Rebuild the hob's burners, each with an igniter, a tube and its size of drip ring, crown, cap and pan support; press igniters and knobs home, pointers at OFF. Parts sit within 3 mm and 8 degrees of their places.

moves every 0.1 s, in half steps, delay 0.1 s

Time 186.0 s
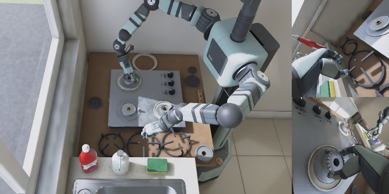C554 R493833523498600499552500415066t513503605i520581606m505580605r491536547e521735569 L522814419500600500599500511026t512480605i520442605m505441605r492466555e587718389

R503506500
R503506500
R503506500
R503504500
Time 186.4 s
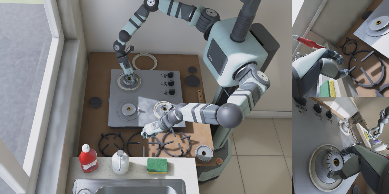C554 R493835523498600499552500415066t513503605i520581606m505580605r491536547e521736568 L522814419500600500599500511026t512480605i520442605m505441605r492466555e587718389

hold
hold
hold
R503498497t500511500i500497501m500493500
R503500497t499500500i500499500m500499500
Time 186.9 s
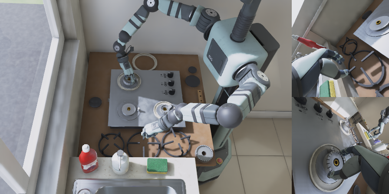C554 R493836523498600499552500415066t513503605i520581606m505580605r491536547e521736568 L522814419500600500599500511026t512480605i520442605m505441605r492466555e587718389

R503500500t500499500i500501500m500501500
hold
R503494500t501500500i500501500m500501500
R503492500i500501500m500501500e500502503
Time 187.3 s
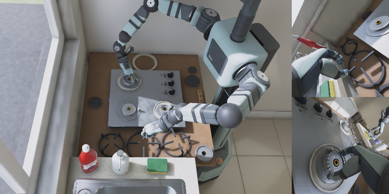C554 R493836523498600499552500415070t513500604i520583606m505581605r491536547e521737568 L522814419500600500599500511026t512480605i520442605m505441605r492466555e587718389

R503484500t500495500i500502499m500505500e501496504
R503474500t500491499i500504499m500505500r500499504e502488506
R503466500t499493500i500504499
R503468500i500505498m500501500r500499504
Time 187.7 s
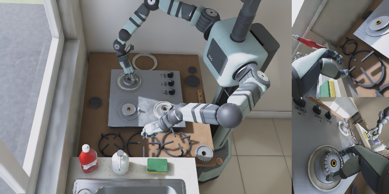C554 R493832523498600499552500415078t513494604i520584606m505586605r491536548e521735569 L522814419500600500599500511026t512480605i520442605m505441605r492466555e587718389

R503480500r501499504
Rm500499500r501499504
Ri500501500
R502498499i500501500r500499503
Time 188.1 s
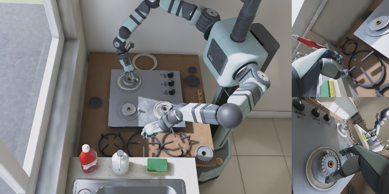C554 R493829523498600499552500415081t512493604i520585606m505586605r492534554e522732570 L522814419500600500599500511026t512480605i520442605m505441605r492466555e587718389

R505498503t500503500m500498500 L506500500t500501500i500498500m500499500
R523498517503494500500t500506500i500496500m500495500 L526506499500506500500t500505500i500495500m500495500
R542498537505484503500t500509500i500493500m500491500 L550514500500514500500t500508500i500492500m500492500
R566498556509464508500t500510500i500490500m500489500 L578522496500526500500t500509500i500492500m500491500e558524454
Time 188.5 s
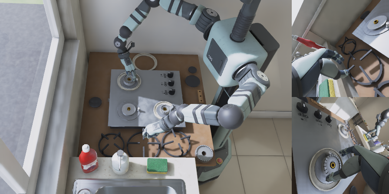C554 R495829526498600500555501417074t513497604i520583606m505583605r492534556e522731571 L525815419500600500600500508031t512482605i520439605m505439605r492466555e588718388

R586500574513448510500t500511500m500489500 L601530495500540500500i500494500
R597498583515442511500t500511500i500494499m500489500e518452511 L614536495501552502500
R598500587513446512500t500512500i500493499m500489500 L616536498501560502500
R592502587509464508500t500512500i500491500m500488500 L612536499500562500500
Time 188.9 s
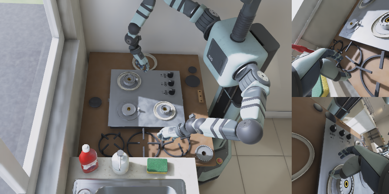C554 R513829542489599507581513443050t513509605i519574606m505569605r492534556e526722575 L546822418500600500597500477046t512490605i520432605m505431605r492466555e605724377

R589508587505482503500t500511500i500489500m500488500e521458509 L611534500500564500500
R578532576t500510500i500489500m500489500e495472473 L611534500500564500500
R561558559500500500500t500508500i500488500m500495500e469510451 L614536498500562500500e574524495
R538570536t500503500m500496500e465544462 L610542496500556500500e563524497
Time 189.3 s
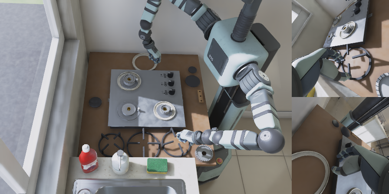C554 R530833559485599508587517454024t513522605i519561605m505556605r492534556e530714576 L570830418499600500577500436046t512490605i520431605m505431605r492466555e625731371

R519564516t500503500e473556481 L602544497502548499500e547520500
R505542503t500500499i500499500m500499500 L575540499499532498500e518518500
R501522502t501508498i500496499m500496499r500500499 L547538500499518498500
R501510502t500501500i500499500m500499500 L524530501500508500500
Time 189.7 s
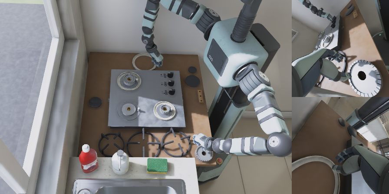C554 R534845562485599508587517453017t513525604i519555605m505553605r492534556e524723571 L588839418500600500555500416046t512490605i520431605m505431605r492466555e636735371

Rt501507499i500496499m500496499 L508518501
R500502500t499497501i501500500m500501500 L502510499
Rr500500501
Rt499497501 L501500502
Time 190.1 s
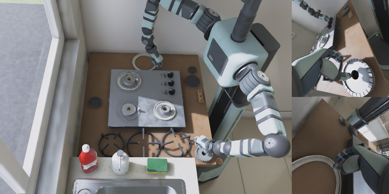C554 R534846562485599508587517453011t513529604i520552605m505551605r492534555e524725571 L590843418500600500553501415046t512490605i520431605m505431605r492466555e633738370

R503498500 L501500502
hold
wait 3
R501500502
R500500503
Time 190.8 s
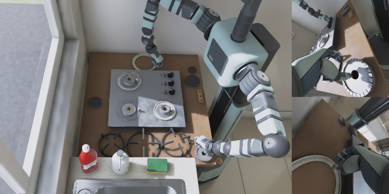C554 R534846562485599508587517453014t512526605i520553605m505552605r492534556e524725571 L590843418500600500553501415046t512490605i520431605m505431605r492466555e633738370

hold
hold
R504512499
R506524498499500498500e491522489
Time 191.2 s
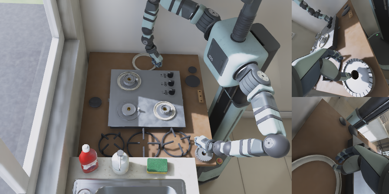C554 R534846562485599508587517453014t512526605i520553605m505552605r492534556e523725571 L590843418500600500553500415046t512490605i520431605m505431605r492466555e633738370

R504526499e489524483
R502520499e489524481
R503512500
hold
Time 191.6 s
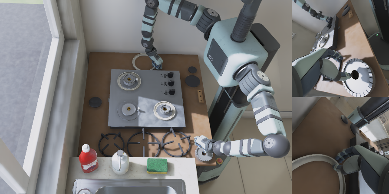C554 R534851562486599508587516453014t512526605i520552605m505552605r492534556e521730568 L590843418500600500553501415046t512490605i520431605m505431605r492466555e633738370

Ri499501501
hold
Rt500503500i500500501m500499501
Rt500506500i500497501m500496501
Ri500495500
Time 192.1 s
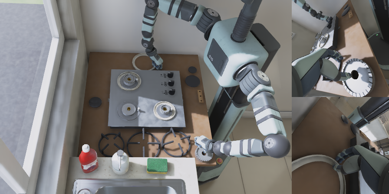C554 R534851562486599508587516453013t512527605i519551605m505552605r492534556e521730568 L590843418500600500553501415046t512490605i520431605m505431605r492466555e633738370

R498502501t500506500i500494500m500494500
Rt500506499i500493499m500494499
Rt500505500i500494500m500494500
Rt501509497i499495498m500496498r500500499
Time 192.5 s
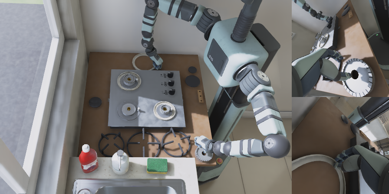C554 R534851562486599508587516453002t513532605i520547606m505547606r492534556e521730568 L590843418500600500553501415046t512490605i520431605m505431605r492466555e633738370

Rt503526487i497488494m499488493r500500498
Rt506539473i495480488m498482487r500500497
Rt507541469i494478486m497481486
Rt507542469i494477486m496479485r500500498
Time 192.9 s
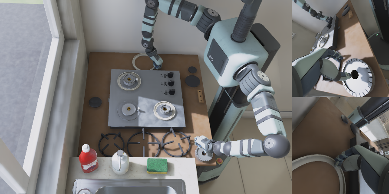C554 R534851562486599508587516453000t513535604i520544606m507545605r492534554e521730568 L590843418500600500553501415046t512490605i520431605m505431605r492466555e633738370

Rr500500498
Ri494478487r500500498
Rr500500498
hold
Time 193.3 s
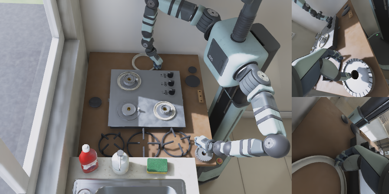C554 R534851562486599508587516453000t512536604i520544605m505544605r492534551e521730568 L590843418500600500553501415046t512490605i520431605m505431605r492466555e633738370

Rr500500498
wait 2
R501488502r500501498
R501476502
R501464502
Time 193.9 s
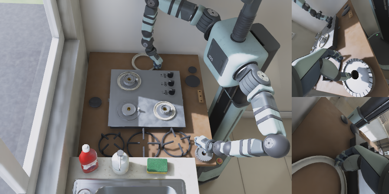C554 R534850562486599508587516453000t512536604i520544605m505545605r492534548e521730568 L590843418500600500553500415046t512490605i520431605m505431605r492466555e633738370

R503458500
R503462500r500501499
R503470500
R501482502
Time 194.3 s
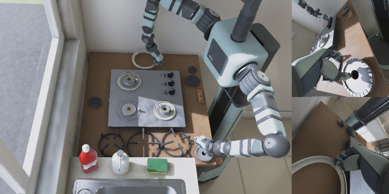C554 R534842562486599508587516453000t512536604i520544605m505545605r492535547e523722568 L590843418500600500553501415046t512490605i520431605m505431605r492466555e633738370

hold
hold
hold
R500472500
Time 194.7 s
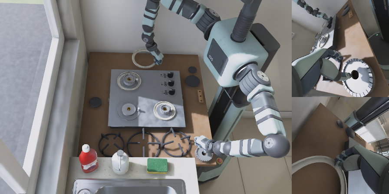C554 R534841562486599508587516453000t512536604i520544605m505545605r492536547e524720568 L590843418500600500553500415046t512490605i520431605m505431605r492466555e633738370

R500442497
R496418477501500502500
R490412451
R480436415e516448463
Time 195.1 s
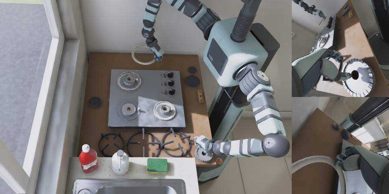C554 R533828558486599508587516453000t512536604i520544605m505545605r492536547e527710567 L590843418500600500553500415046t512490605i520431605m505431605r492466555e633738370

R472470387
R468492373
R466500374
R468500373499502498500
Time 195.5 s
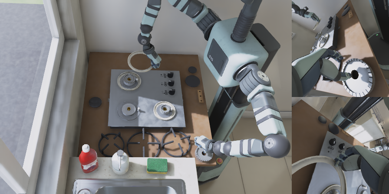C554 R527822534486599508587517453000t512536604i520544605m505545605r492536547e528704556 L590843418500600500553501415046t512490605i520431605m505431605r492466555e633738370

R469498371499506498500
R471498373499514498500
R468498373497524497500
R465498372496532495500
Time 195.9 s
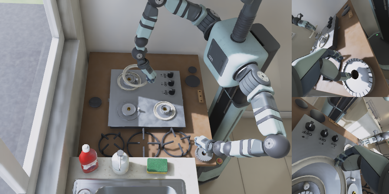C554 R520822506488599509583515447000t512536604i520544605m505545605r492536547e524709542 L590843418500600500553501415046t512490605i520431605m505431605r492466555e633738370

R465498375496536495500
R466498374496538495500e485554460
R466498374495538497500e489554457
R468500383495534497500
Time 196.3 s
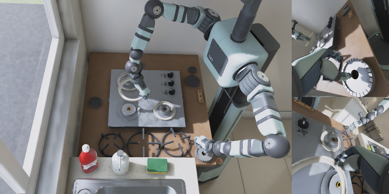C554 R512822478494599509567511427000t512536604i520544605m505545605r492536547e521718533 L590843418500600500553501415046t512490605i520431605m505431605r492466555e633738370

R472502390496528498500
R479510413497520500500
R486518444497510500500
R492518475
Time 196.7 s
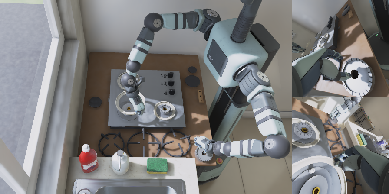C554 R506824457497600508553508416000t512536604i520544605m505545605r492536547e521728521 L590843417500600501553501415046t512490605i520431605m505431605r492466555e633738370

R496512495
R500506503
R504504505
hold
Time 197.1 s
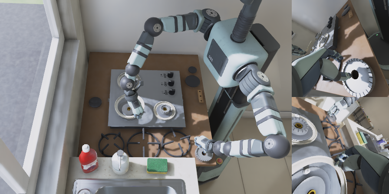C554 R506826455498600507553507415000t512536604i520544605m505545605r492536547e521733519 L590843418500600500553501415046t512490605i520431605m505431605r492466555e633738370

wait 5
R501498504
hold
hold
hold
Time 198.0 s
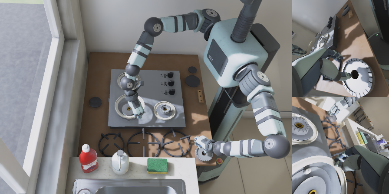C554 R506827455497600507553508415000t512536604i520544605m505545605r492536547e521733519 L590843418500600500553501415046t512490605i520431605m505431605r492466555e633738370

R495510507t509541469i494477487m498479486r500501500
R492522509
R495532510
R496536508
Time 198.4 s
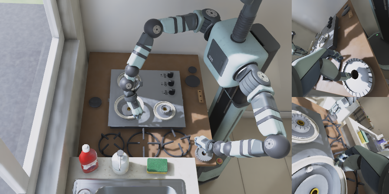C554 R504830456497600507553507415000t512536604i520544605m505544605r492536547e521735519 L590843418500600500553501415046t512490605i520431605m505431605r492466555e633738370

R500530506
R501518502
R501508502
hold
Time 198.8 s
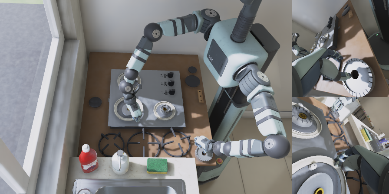C554 R504836456497600507553508415000t512536604i520544605m505544605r492536547e521740517 L590843418500600500553501415046t512490605i520431605m505431605r492466555e633738370

hold
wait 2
R501504502
R500510500
R503510500
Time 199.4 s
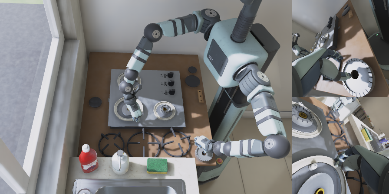C554 R504836456497600507553508415000t512536604i520544605m505544605r492536547e521741517 L590843418500600500553501415046t512490605i520431605m505431605r492466555e633738370

R503508500
R504508499
R504510499
R503508500
